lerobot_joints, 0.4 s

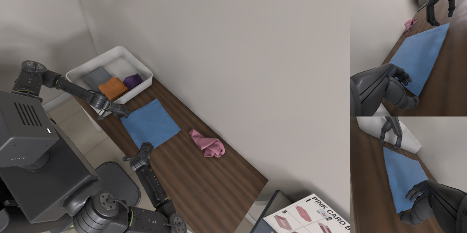R joints 31 48 -76 131 12 -64 52, 352 -76 833, 1 0 -100, 85 53 1, 33, tips 13 19 104, 18 63 105, 3 65 105, -11 64 102, -23 66 92. L joints 42 66 -82 123 29 -39 39, 395 181 825, 1 -1 -100, -79 61 -1, 36, tips 13 -15 104, 18 -64 105, 3 -64 105, -11 -64 103, -23 -66 92. Torso joints 761. Base. Camera 188 -304 1828, 40 24 -89, 70 -70 13
{"right_j1.pos": 30.8, "right_j2.pos": 48.2, "right_j3.pos": -75.7, "right_j4.pos": 130.6, "right_j5.pos": 12.1, "right_j6.pos": -64.4, "right_j7.pos": 51.7, "right_grip.pos": 41, "right_thumb_x.pos": 12.8, "right_thumb_y.pos": 18.6, "right_thumb_z.pos": 103.8, "right_index_x.pos": 17.9, "right_index_y.pos": 63.1, "right_index_z.pos": 104.7, "right_middle_x.pos": 3.3, "right_middle_y.pos": 65.4, "right_middle_z.pos": 104.7, "right_ring_x.pos": -10.7, "right_ring_y.pos": 64.5, "right_ring_z.pos": 102.1, "right_little_x.pos": -23.4, "right_little_y.pos": 65.9, "right_little_z.pos": 91.6, "left_j1.pos": 42.3, "left_j2.pos": 65.8, "left_j3.pos": -82.2, "left_j4.pos": 122.8, "left_j5.pos": 29.1, "left_j6.pos": -38.7, "left_j7.pos": 38.9, "left_grip.pos": 45, "left_thumb_x.pos": 12.6, "left_thumb_y.pos": -15.2, "left_thumb_z.pos": 104.1, "left_index_x.pos": 17.9, "left_index_y.pos": -63.8, "left_index_z.pos": 105.2, "left_middle_x.pos": 3.3, "left_middle_y.pos": -63.6, "left_middle_z.pos": 105.0, "left_ring_x.pos": -10.7, "left_ring_y.pos": -64.4, "left_ring_z.pos": 102.7, "left_little_x.pos": -23.2, "left_little_y.pos": -65.8, "left_little_z.pos": 91.6, "t1.pos": 761.4, "forward.pos": 0.0, "left.pos": 0.0, "turn_left.pos": 0.0}

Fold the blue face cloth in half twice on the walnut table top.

{"right_j1.pos": 28.9, "right_j2.pos": 47.5, "right_j3.pos": -76.4, "right_j4.pos": 127.5, "right_j5.pos": 9.7, "right_j6.pos": -61.5, "right_j7.pos": 51.9, "right_grip.pos": 45, "right_thumb_x.pos": 12.8, "right_thumb_y.pos": 14.7, "right_thumb_z.pos": 104.7, "right_index_x.pos": 17.9, "right_index_y.pos": 63.9, "right_index_z.pos": 105.7, "right_middle_x.pos": 3.3, "right_middle_y.pos": 63.5, "right_middle_z.pos": 105.3, "right_ring_x.pos": -10.7, "right_ring_y.pos": 64.0, "right_ring_z.pos": 102.1, "right_little_x.pos": -23.4, "right_little_y.pos": 65.8, "right_little_z.pos": 91.6, "left_j1.pos": 40.8, "left_j2.pos": 64.8, "left_j3.pos": -82.3, "left_j4.pos": 121.0, "left_j5.pos": 27.4, "left_j6.pos": -37.5, "left_j7.pos": 39.4, "left_grip.pos": 45, "left_thumb_x.pos": 12.8, "left_thumb_y.pos": -15.0, "left_thumb_z.pos": 104.1, "left_index_x.pos": 17.9, "left_index_y.pos": -63.9, "left_index_z.pos": 105.3, "left_middle_x.pos": 3.3, "left_middle_y.pos": -63.5, "left_middle_z.pos": 105.1, "left_ring_x.pos": -10.8, "left_ring_y.pos": -64.2, "left_ring_z.pos": 102.6, "left_little_x.pos": -23.2, "left_little_y.pos": -65.6, "left_little_z.pos": 91.6, "t1.pos": 761.5, "forward.pos": 0.0, "left.pos": -0.1, "turn_left.pos": 0.0}
